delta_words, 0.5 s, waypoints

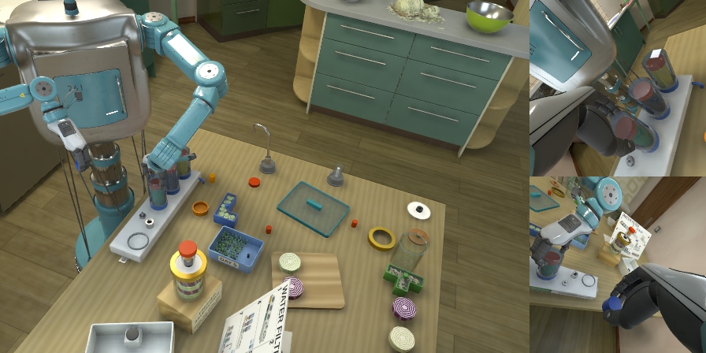R -453 867 909, 0 100 0, 65 0 -76, 22, tips 15 25 124, 21 62 125, 4 62 125. L -261 989 980, -1 100 -1, 64 0 -76, 51, tips 14 -14 124, 20 -80 125, 4 -80 125. Base. Camera 1146, 6 69 72, 100 -9 0

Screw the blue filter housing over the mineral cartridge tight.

R up 1 away 1 tipaway 0 close 15t502515497i499490497m501495498 L right 2 away 4 tipaway 1 cw 18 tipright 1 close 15t504473495i500518497m500508497 B500500500
